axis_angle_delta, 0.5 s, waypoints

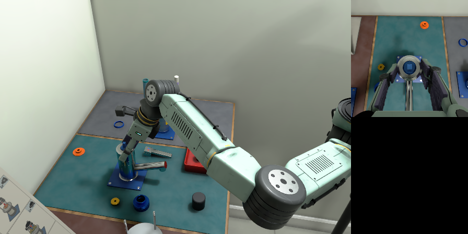R 820 171 943, 46 11 -88, 23 -97 0, 53. Camera 414 727 1583, 32 -73 -61, -92 -40 0

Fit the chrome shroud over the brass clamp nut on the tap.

position: 0.0 0.0 -0.2; rotation: -0.79 0.23 0.57 0.1; gripper: 6.8
